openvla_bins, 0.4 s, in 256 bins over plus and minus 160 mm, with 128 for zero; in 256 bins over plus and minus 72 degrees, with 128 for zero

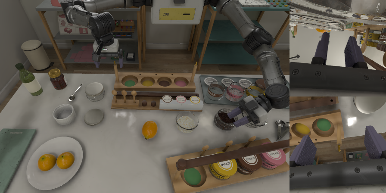R -156 -148 751, 0 68 74, -100 -1 1, 94. L 363 93 683, -79 54 29, 25 71 -66, 32. Base. Camera 646, -1 -68 -74

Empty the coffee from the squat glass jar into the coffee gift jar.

128 128 128 128 128 128 255 127 136 136 128 128 128 88 128 128 128
